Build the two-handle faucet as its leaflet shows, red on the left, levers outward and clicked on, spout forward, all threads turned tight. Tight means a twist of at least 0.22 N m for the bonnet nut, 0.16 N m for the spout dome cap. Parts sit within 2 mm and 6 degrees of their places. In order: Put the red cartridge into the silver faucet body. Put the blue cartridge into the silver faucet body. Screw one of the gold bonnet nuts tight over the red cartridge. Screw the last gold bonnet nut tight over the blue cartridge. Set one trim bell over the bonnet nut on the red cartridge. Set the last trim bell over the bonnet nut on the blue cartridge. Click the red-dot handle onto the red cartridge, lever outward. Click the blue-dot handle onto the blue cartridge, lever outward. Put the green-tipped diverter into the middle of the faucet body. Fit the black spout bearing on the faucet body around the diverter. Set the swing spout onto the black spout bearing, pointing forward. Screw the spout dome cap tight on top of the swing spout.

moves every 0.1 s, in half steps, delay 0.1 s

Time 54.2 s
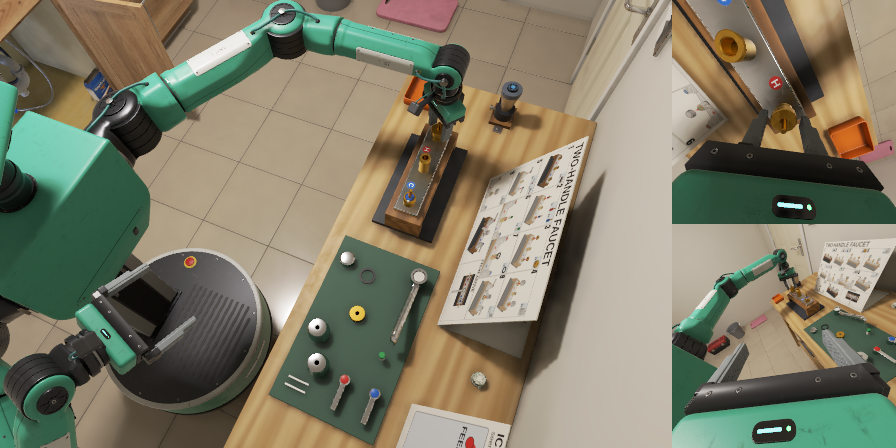C564 R418691314561536571569522431110e365738214 L547757439500600500446500584047e458697468

L497498499500396500500
L497496499500394500500
L497496499500392500500e505492493
L496498497498394501500
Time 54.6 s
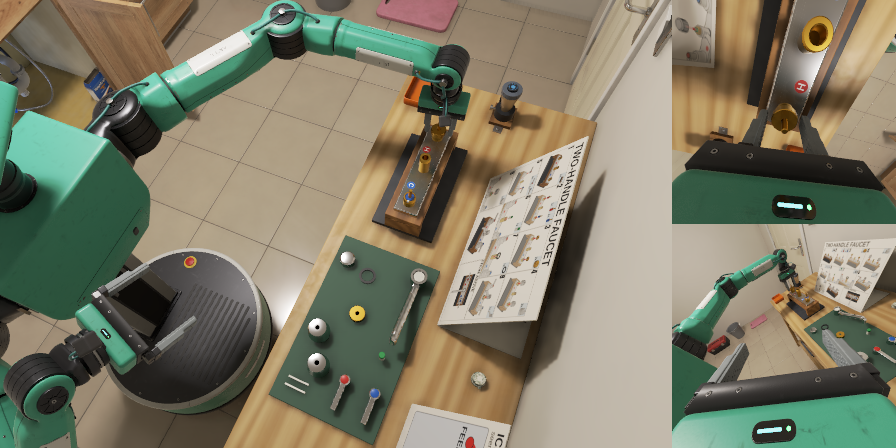C564 R418691314561536571569522431110e365738214 L547757439500600500402500519047e458697468

L497496499500394500500
L497496499501394502500
L497496499500394500500
L496498497500394500500
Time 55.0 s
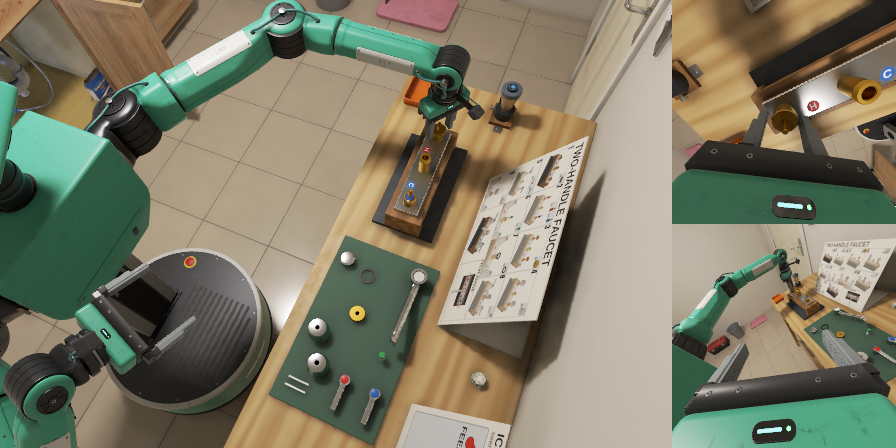C564 R418691314561536571569522431110e365738214 L547757439500600500419500442047e458696468

L497496499500394500500e503496494
L497496499500394500500
L497496499500394500500
L497498499500392500500
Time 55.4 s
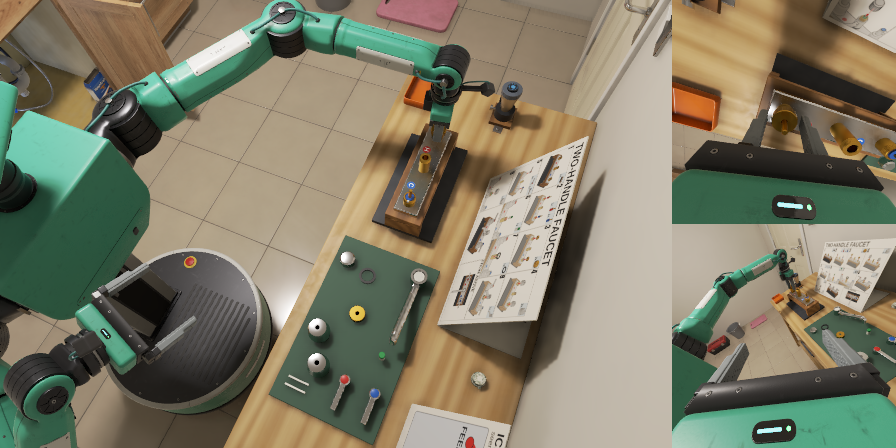C564 R418691314561536571569522431110e365738214 L547757439500600500486500401047e458696468

L497498499500392500500e505494493
L496498497501396502500
L496496497500394500500
L497496499500392500500
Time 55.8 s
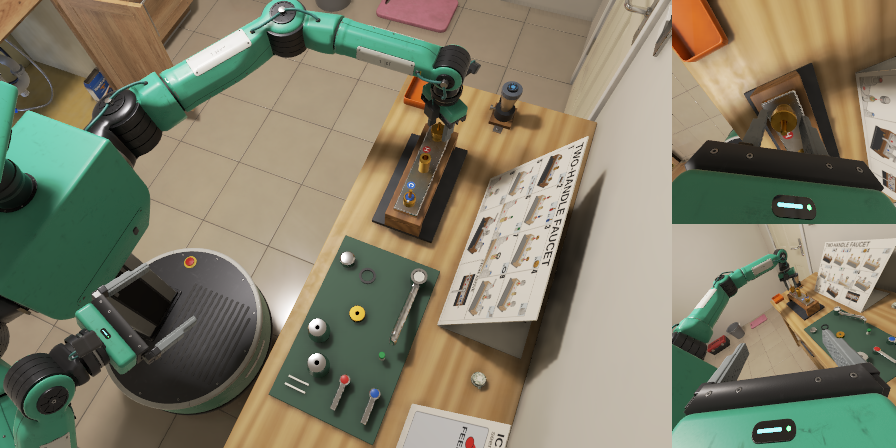C564 R418691314561536571569522431110e365738214 L547757439500600500563501422047e458695467

L498496501500394500500
L497496499500396500500
L496496497500394500500e505494493
L497496499498392501500
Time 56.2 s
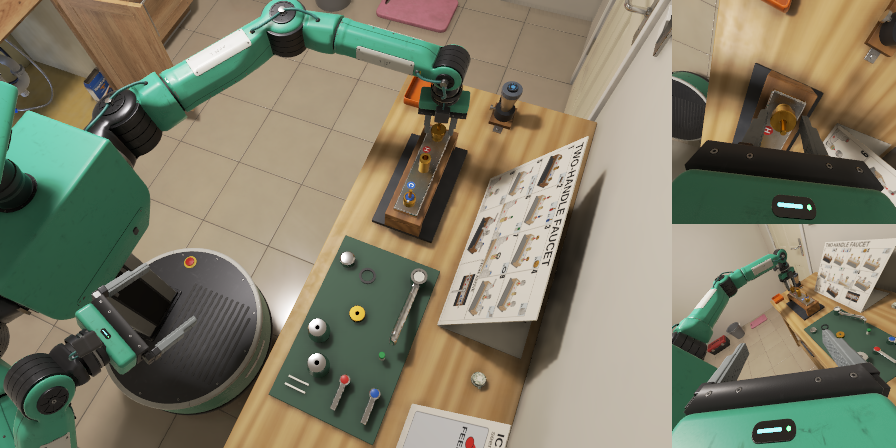C564 R418691314561536571569522431110e365738214 L547757439500600500600500492047e458695468

L497496499498394501500
L496498500501396502500
L497498499501402502500
L499496498500438500500
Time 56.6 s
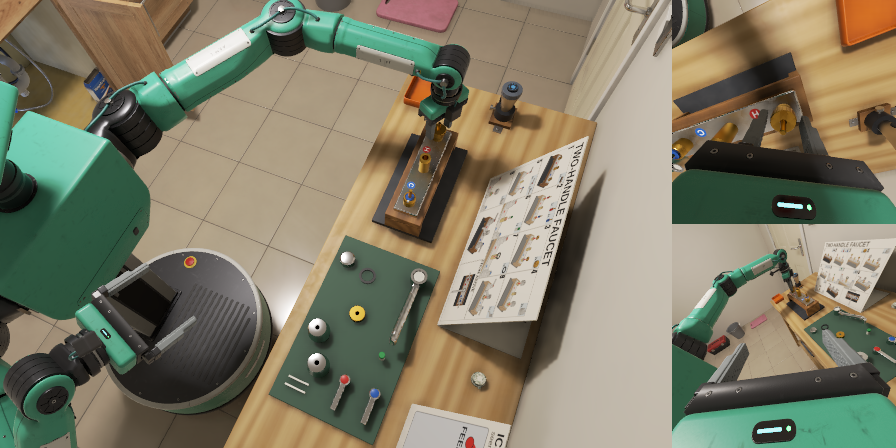C564 R418691314561536571569522431110e365738214 L547757439500600500575500566047e458694467

L496496497
L495498498500498500500
L497498499500500500460
L497496499500500500460
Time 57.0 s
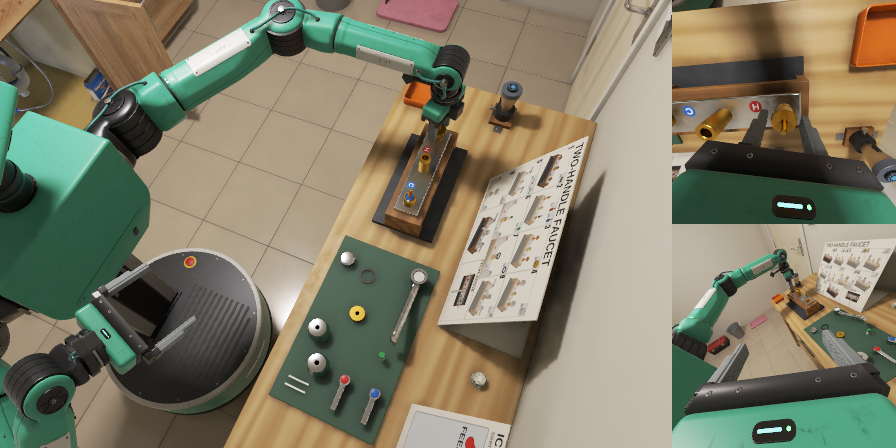C564 R418691314561536571569522431110e365738214 L547757439500600500562500579045e458694467

L497496499500500500463
hold
L497496499500508500500
L497496499500546500500e505498493
L497496499499586498500
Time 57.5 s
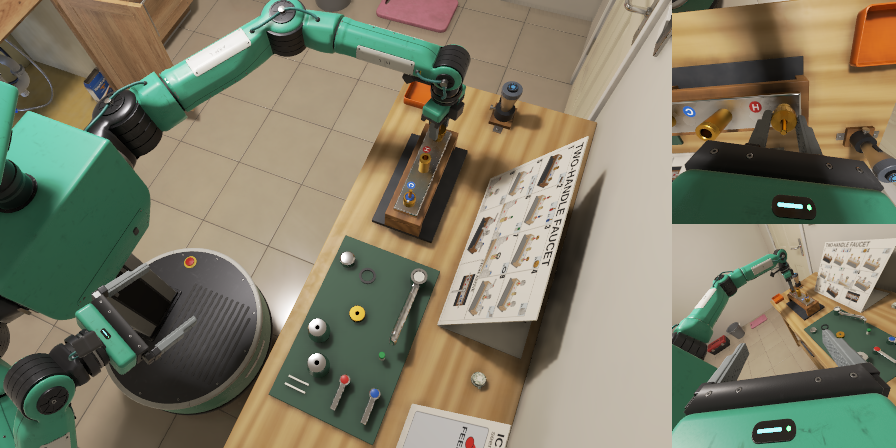C564 R418691314561536571569522431110e365738214 L547757439499600500563501577036e458694467

L497496499499602498500
L497496499501604497500
L497496499501606497500
L497496499501606497500e503496494
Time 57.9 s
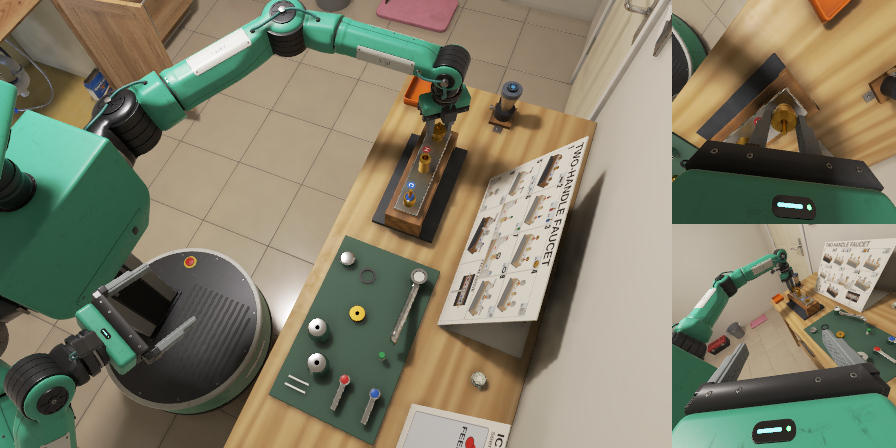C564 R418691314561536571569522431110e364738214 L547757439499600500599501516036e458695467

L497496499501606497500
L497496499501606497500
L498496501499604498500
L498496501498606496500
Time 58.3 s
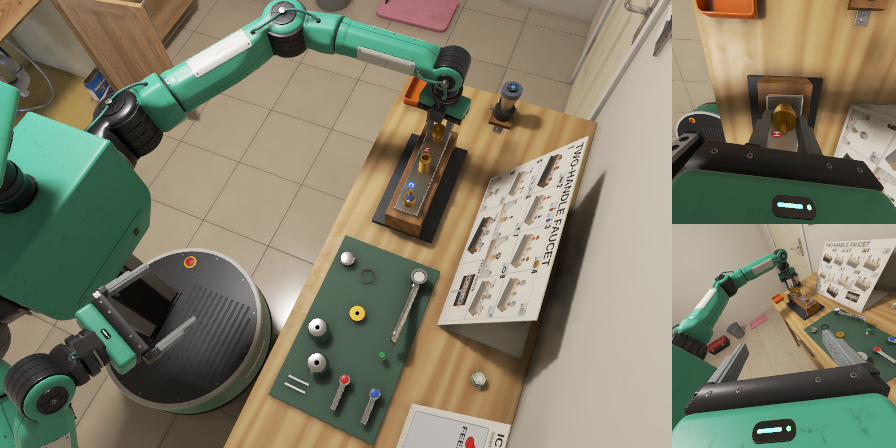C564 R418691314561536571569522431110e365738214 L547757439499600501579501439036e458695467

L498496501498606496500
L497496499499606498500
L497496499499606498500e503498496
L497496499497606499500
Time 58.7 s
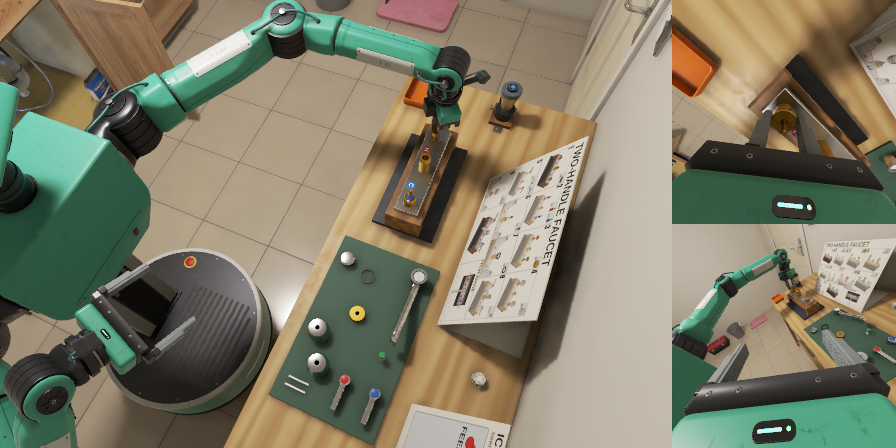C564 R418691314561536571569522431110e365738214 L547757439499600501510501401036e458696467

L498496501497606499500
L498496501497606499500
L498496501497604499500
L498496501497606499500
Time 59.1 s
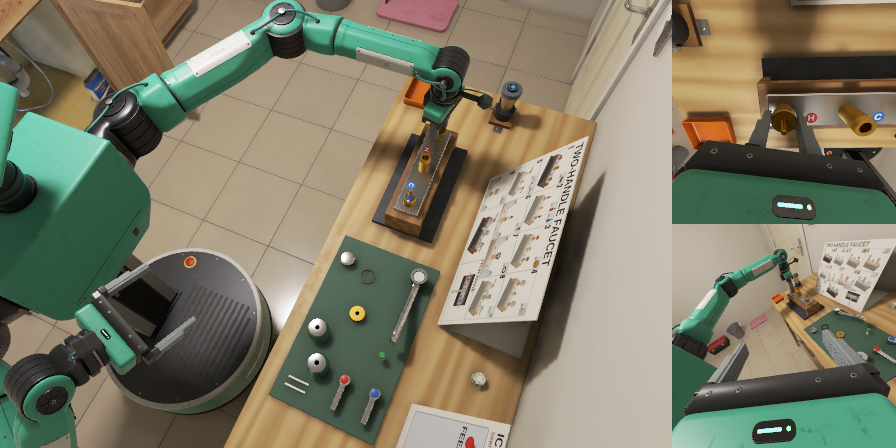C564 R418691314561536571569522431110e365738214 L547757439500600501435501424036e458696468

L498496501500606500500e507496492
L498496501500606500500
L498496501500606500500
L498496501500604500500
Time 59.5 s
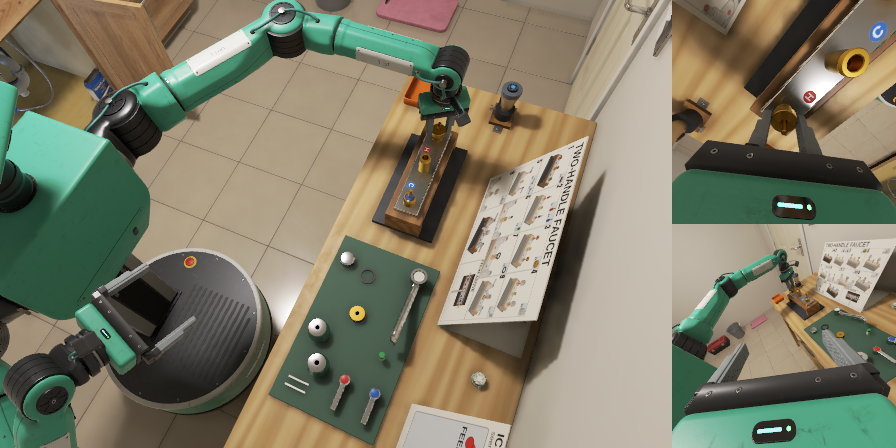C564 R418691314561536571569522431110e365738214 L547757439500600500400500495036e458696468

L498496501499604498500
L498496501499606498500
L498496501501608497500
L498496501501606497500
